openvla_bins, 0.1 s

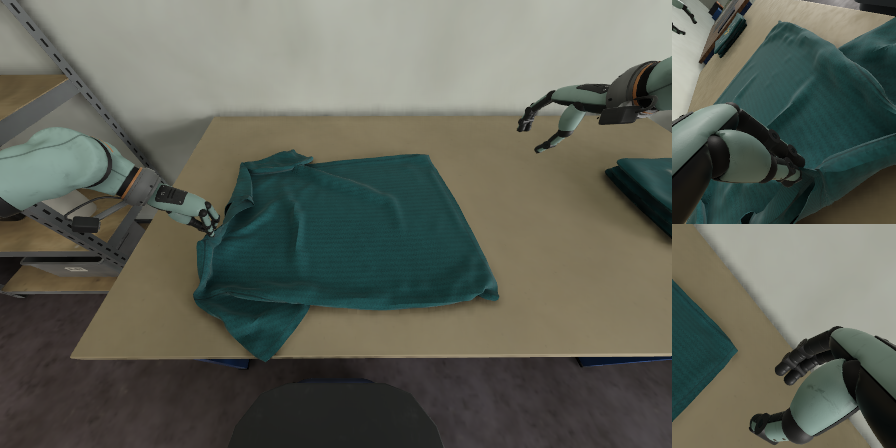R 365 -163 415, -3 44 90, -17 -89 43, 41, tips 13 13 104, 17 66 105, 4 66 105. L -259 13 456, 4 58 81, -99 10 -2, 0, tips 11 -38 105, 19 -44 106, 4 -36 103. Base. Head 0 40. Camera 461, 0 -59 -81

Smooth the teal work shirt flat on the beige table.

128 128 128 128 128 128 127 128 128 128 128 128 128 128 128 128 127 128 128 128 130 127 0 128 128 128 128 128 128 128 128 128 128 128 128 128 128
